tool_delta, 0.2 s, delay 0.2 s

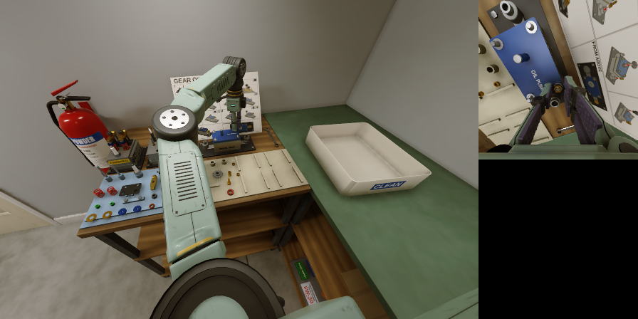R -18 414 646, 0 100 0, 18 0 98, 21. Camera 511, 0 70 71, 100 0 0

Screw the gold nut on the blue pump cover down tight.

R500500500500500433500
